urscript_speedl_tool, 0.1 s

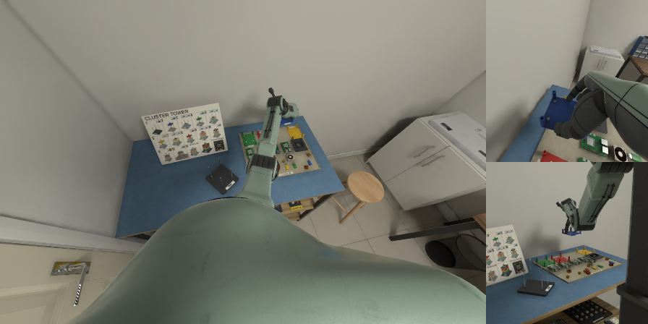R 247 685 764, -9 89 46, 98 0 21, 39, tips 20 18 149, 19 99 150, 8 54 76, -14 51 68. Base. Camera 870, 0 85 53, 100 0 0

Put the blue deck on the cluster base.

speedl(in_tool([-0.013, -0.024, -0.018, 0.00, 0.00, 0.00]), a=5)
rq_move(203)
set_thumb([0.000, 0.000, 0.000])
set_index([0.000, 0.000, 0.000])
set_middle([0.000, 0.000, 0.000])
set_ring([0.000, 0.000, 0.000])
set_base([0.000, 0.000, 0.00])
